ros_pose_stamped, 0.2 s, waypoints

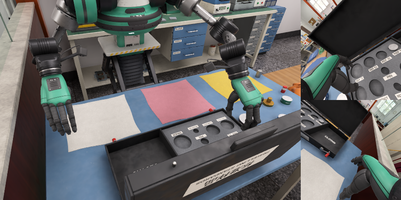R 409 -346 129, 0 1 -100, 100 0 0, 96, tips 15 -12 123, 21 106 124, 4 106 125, -13 107 122, -28 104 102. L 621 147 115, 1 -1 -100, -100 -5 -1, 52, tips 15 -13 125, 24 -80 126, 6 -80 125, -10 -41 66, -21 -40 59. Base. Camera 925 -301 546, -72 33 -61, 41 91 1
right_pose: {position: {x: 0.4092, y: -0.3465, z: 0.1286}, orientation: {x: -0.707, y: -0.707, z: -0.003, w: 0.003}}
right_gripper: {position: 0.0960}
right_thumb: {thumb_x: 0.0150, thumb_y: -0.0120, thumb_z: 0.1231}
right_index: {index_x: 0.0211, index_y: 0.1057, index_z: 0.1242}
right_middle: {middle_x: 0.0040, middle_y: 0.1063, middle_z: 0.1253}
right_ring: {ring_x: -0.0125, ring_y: 0.1067, ring_z: 0.1216}
right_little: {little_x: -0.0282, little_y: 0.1044, little_z: 0.1022}
left_pose: {position: {x: 0.6205, y: 0.1469, z: 0.1152}, orientation: {x: -0.726, y: 0.687, z: -0.006, w: 0.001}}
left_gripper: {position: 0.0518}
left_thumb: {thumb_x: 0.0146, thumb_y: -0.0132, thumb_z: 0.1246}
left_index: {index_x: 0.0238, index_y: -0.0798, index_z: 0.1257}
left_middle: {middle_x: 0.0063, middle_y: -0.0801, middle_z: 0.1255}
left_ring: {ring_x: -0.0098, ring_y: -0.0405, ring_z: 0.0660}
left_little: {little_x: -0.0210, little_y: -0.0396, little_z: 0.0594}
base: {forward: 0.0000, left: 0.0000, turn_left: 0.000}

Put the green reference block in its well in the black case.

right_pose: {position: {x: 0.4092, y: -0.3465, z: 0.1286}, orientation: {x: -0.707, y: -0.707, z: 0.000, w: 0.000}}
right_thumb: {thumb_x: 0.0149, thumb_y: -0.0120, thumb_z: 0.1231}
left_pose: {position: {x: 0.6025, y: 0.2307, z: 0.1192}, orientation: {x: -0.759, y: 0.652, z: -0.004, w: 0.001}}
left_gripper: {position: 0.0528}
left_thumb: {thumb_x: 0.0147, thumb_y: -0.0131, thumb_z: 0.1246}
left_index: {index_x: 0.0238, index_y: -0.0800, index_z: 0.1257}
left_middle: {middle_x: 0.0066, middle_y: -0.0802, middle_z: 0.1254}
left_ring: {ring_x: -0.0098, ring_y: -0.0405, ring_z: 0.0661}
left_little: {little_x: -0.0215, little_y: -0.0397, little_z: 0.0578}
